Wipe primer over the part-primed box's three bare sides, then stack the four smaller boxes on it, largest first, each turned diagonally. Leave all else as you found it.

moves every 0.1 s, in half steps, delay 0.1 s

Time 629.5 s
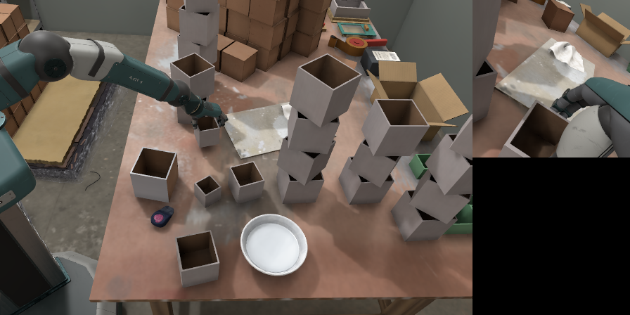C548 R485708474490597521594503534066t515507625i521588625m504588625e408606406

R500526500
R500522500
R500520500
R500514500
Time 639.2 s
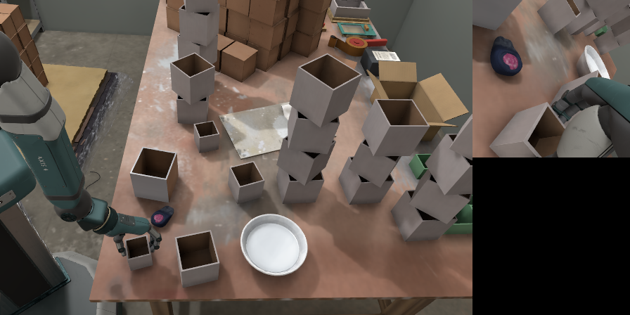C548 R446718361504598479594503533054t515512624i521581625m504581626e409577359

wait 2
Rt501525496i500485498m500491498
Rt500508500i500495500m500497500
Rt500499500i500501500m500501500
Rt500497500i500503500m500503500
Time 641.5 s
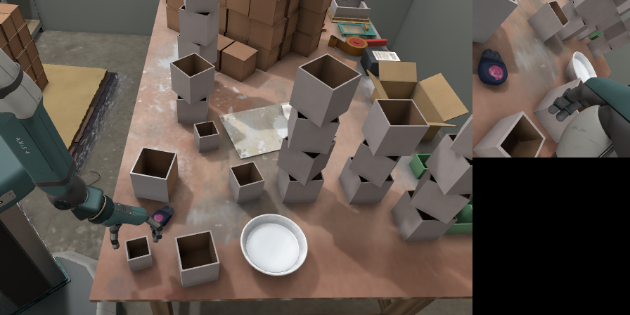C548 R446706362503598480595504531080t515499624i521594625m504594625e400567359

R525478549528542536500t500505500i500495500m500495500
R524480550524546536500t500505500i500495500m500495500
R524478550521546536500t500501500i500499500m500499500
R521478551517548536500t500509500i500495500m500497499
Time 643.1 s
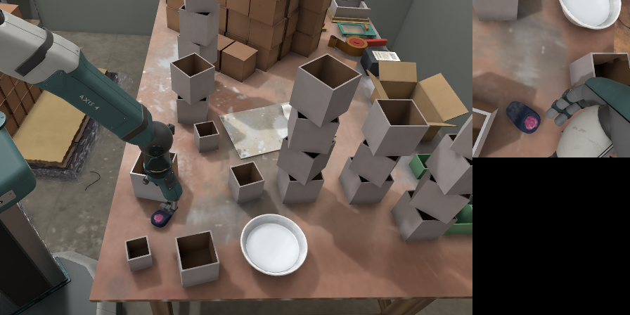C548 R456695391449580532568560458061t515509624i521585625m504585625e403571370

R501566498500508500500
R501580498500508500500
R498580499
R498570499
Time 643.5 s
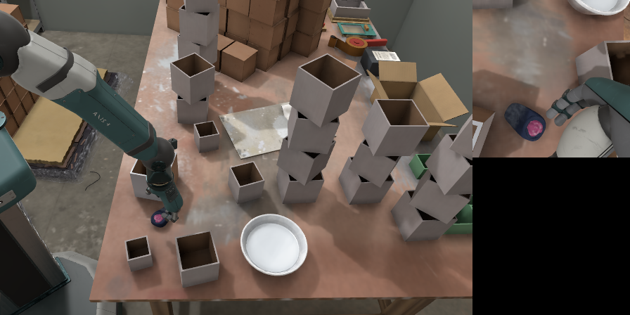C548 R456709391450580534565561455061t515509624i521585625m504585625e408578371

R500560500
R500552500
R498544499
R498526499
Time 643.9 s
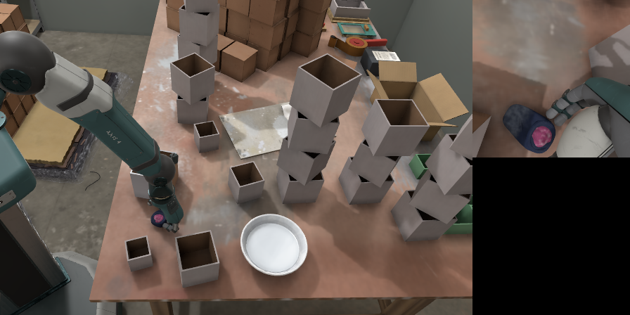C548 R456722391450580534565561455061t515509624i521585625m504585625e415587372

hold
hold
hold
R500500500t500505500i500497500m500499500
Rt500502500m500497500
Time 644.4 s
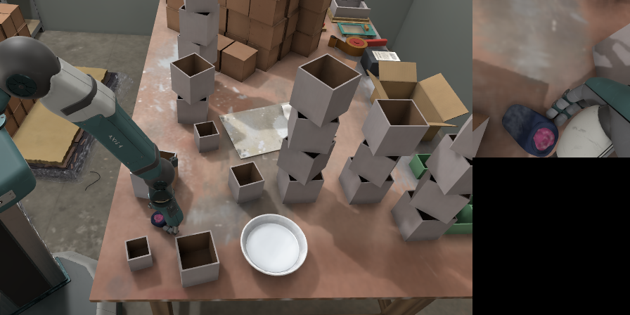C548 R456724391450580534566560455061t515509624i521585625m504585625e416589373

Rt500504500m500498500
R500500500t500503500i500496500m500496500
R500502500i500498500m500499500
R500504500t500504500i500496500m500496500
R500504500t500501500i500499500m500499500
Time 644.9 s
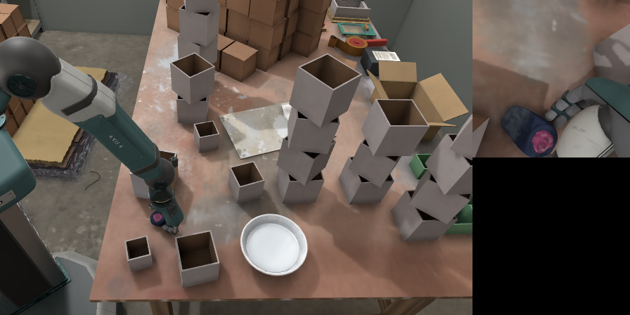C548 R456724391450580534566560455052t515513624i521581625m504581625e416590373

Rt500505500i500496500m500498500
R501502498i500495500m500495500
R501504498i500495500
R500504500t500504500i500495500m500495500
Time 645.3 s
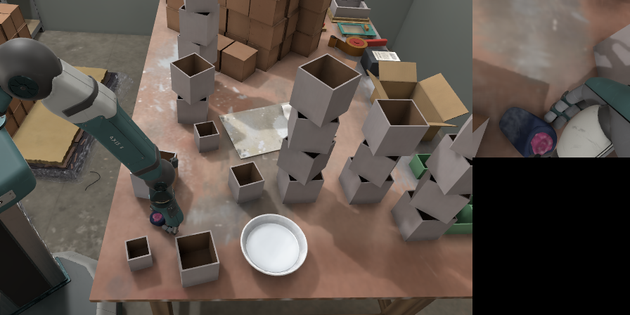C548 R456725391450580534566560455045t515518624i521577625m504579625e416590373

R500504500t500504500i500495500m500495500
R500504500t500504500i500495500m500495500
R500504500t500504500i500495500m500495500
R500504500t499504500i500495500m500495500
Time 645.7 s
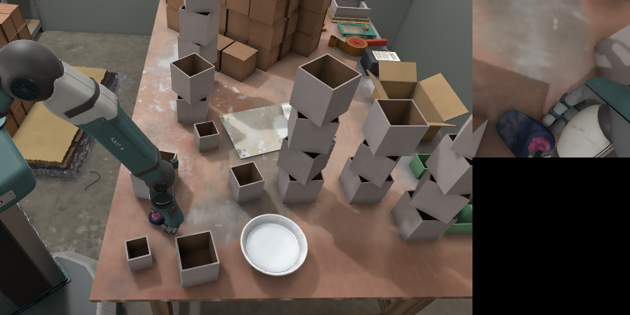C548 R457726391450580534566560455034t516522625i521571626m504572625e417591373

R500504500t499504500i500494500m500495500
R499504497t500505500m500495500
Rt500505500i500494500m500495500
R500502500t500505500m500495500
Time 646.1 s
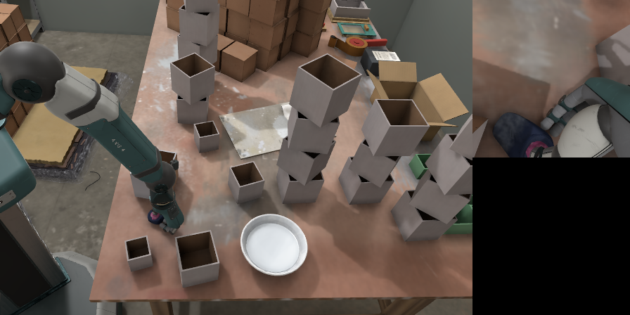C548 R457727390450580534566560455023t515526625i521564626m504566625e417592373

R500504500t500506500i500494500m500495500
Rt500506499i500493499m500495500
Rt500507499i500493499m500495500
Rt500507499i500493499m500495500
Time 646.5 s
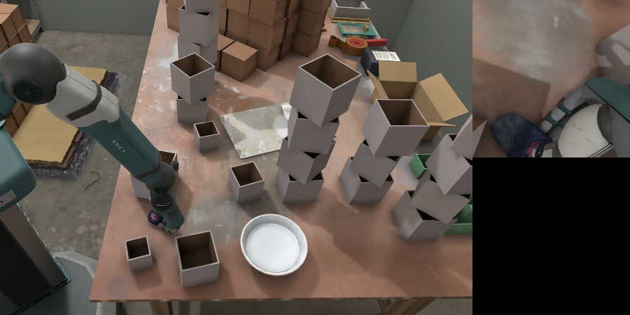C548 R457727390450580534566560455014t515530625i521559626m504560625e417592373

Ri500494500m500495500
Rt500501499i500493499m500494499
Ri500492498m500494499
Ri500492498m500494499
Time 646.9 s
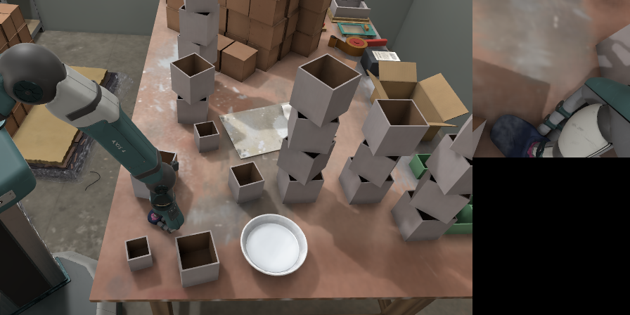C548 R457727390450580534566560455009t515531625i521555627m504555626e417592373

Rm500494499
Rm500494500
Rt501509499m500498499
Rt502514497i499494498m501498498
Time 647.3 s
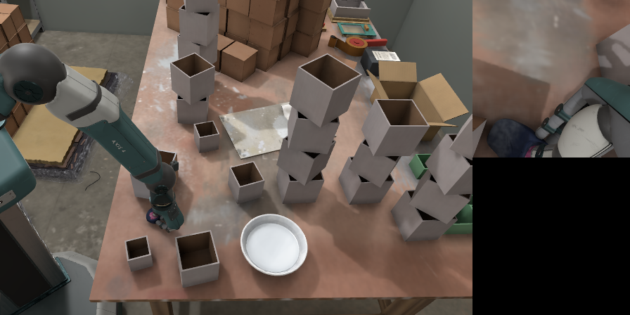C548 R457727390450580534566560455007t514528625i522549625m504550626e417592373

Rt502516496i499492497m501497497
Rt501515496
hold
Rm500496498
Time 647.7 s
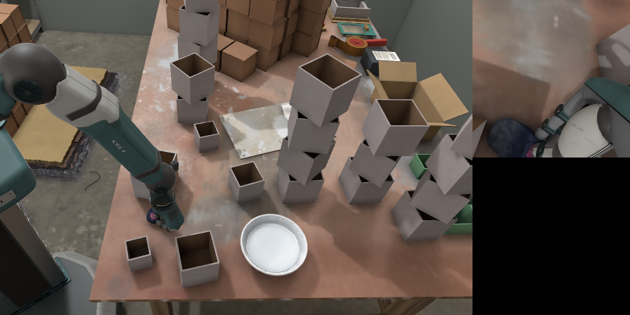C548 R457727390450580534566560455002t514531625i522548625m504550625e417592373

Rm500495498
R500496500t503515496i498492497
R500478500t503519494i498490496m500493497
R500458500
R500442500t503519494
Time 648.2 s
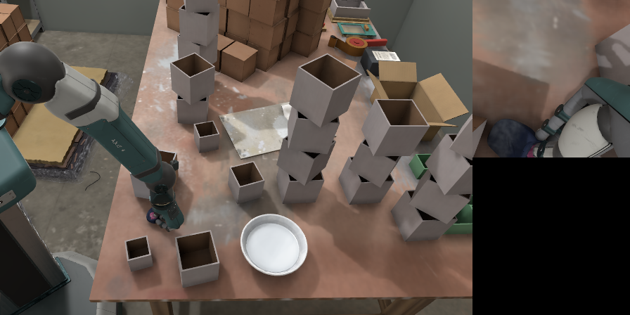C548 R457725390450580534566560455001t514532625i521547625m504550626e417591373

R500432500t503520494i499490496
R500420500m501494497
R498410499
R500404500m501493497
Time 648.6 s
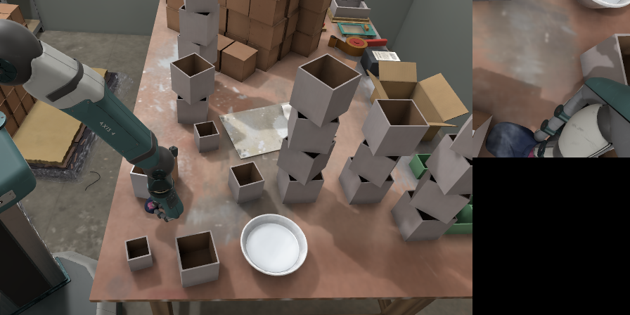C548 R457711390451580534566560455000t513532625i523545624m503549625e410580371

R500412500t504520494
R500446500
R500482500
Rt504521493
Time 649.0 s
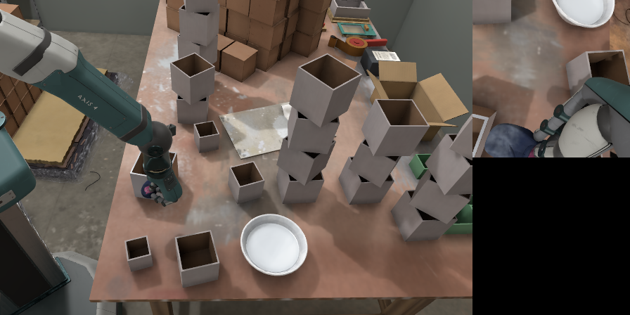C548 R456694390451580534566560455000t513533625i523545624m503549626e402570370

hold
hold
hold
R541496489502478489500
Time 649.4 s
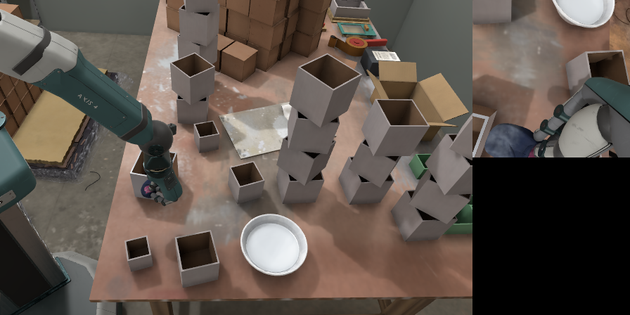C548 R457694390450580534566560455000t512533625i523545624m503549626e402570370

R581494481502458479500
R596496476499450477500
R594496477497448476500
R592496478494446474500
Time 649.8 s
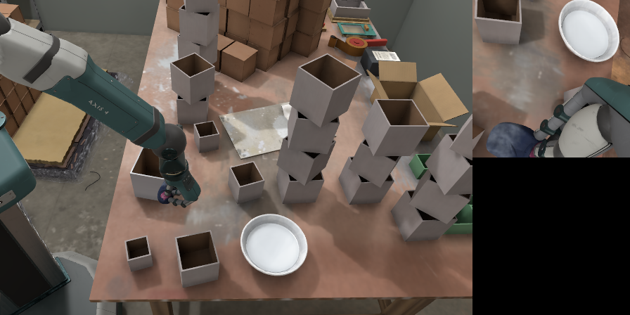C548 R471693387452585522581552474000t512533625i523545624m503549626e406574368

R594496477492448473500
R592496476489448473500
R591496477486446474500
R591496477484448474500
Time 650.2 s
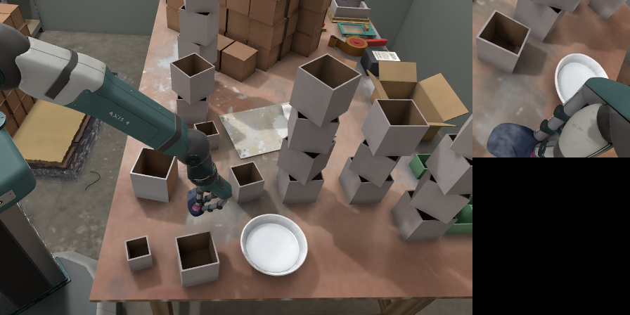C548 R491692381464593500593535506000t512533625i523545624m503549626e412581366

R591496477482448473500
R591498477478448473500
R591498477476450471500
R589498476473452472500
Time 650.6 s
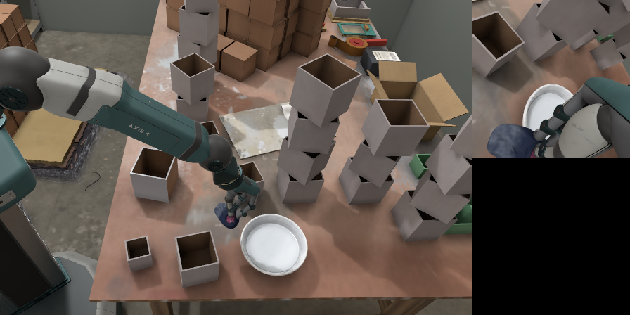C548 R512692376487596477590521539000t512533625i523545624m503549626e418590365

R589500476470452472500
R589500476470454472500
R581500478469458474500
R551500486480474484500
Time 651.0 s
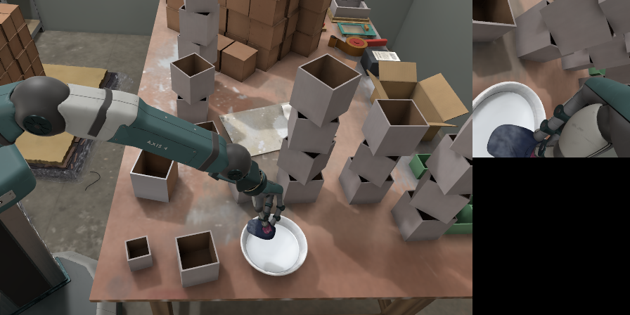C548 R532691370517589458575516565000t512533625i523545624m503549626e423603364

R518500495493490493500
hold
hold
hold
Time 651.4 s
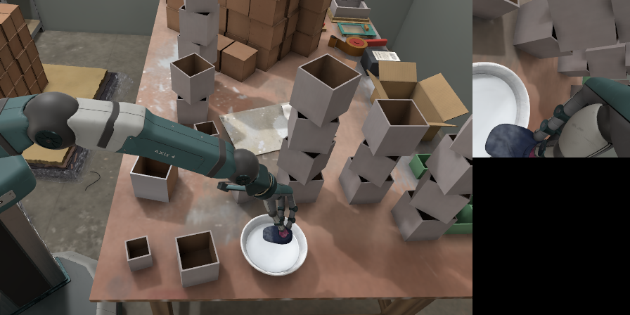C548 R539691368529583453568517571000t512533625i523545624m503549626e425608363

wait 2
R500502500
hold
R500500500
hold
